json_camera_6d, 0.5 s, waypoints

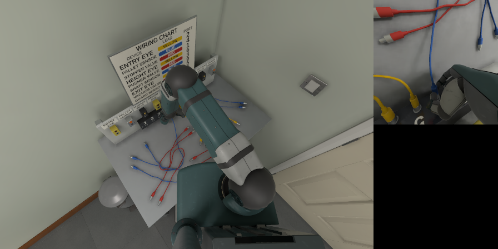R -123 -68 1047, 5 -46 89, -50 75 42, 4, tips 18 33 106, 18 58 108, 7 46 62. Camera 941, 0 -47 -88
{"arm": {"position": [-0.123, -0.068, 1.047], "rotation": [0.862, 0.469, 0.191, -0.504, 0.753, 0.424], "gripper": 0.004, "thumb": [0.018, 0.033, 0.106], "index": [0.018, 0.058, 0.108], "middle": [0.007, 0.046, 0.062]}}

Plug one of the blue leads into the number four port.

{"arm": {"position": [-0.128, -0.075, 1.051], "rotation": [0.862, 0.469, 0.193, -0.504, 0.752, 0.425], "gripper": 0.000, "thumb": [0.019, 0.052, 0.095], "index": [0.022, 0.040, 0.095], "middle": [0.007, 0.045, 0.063]}}
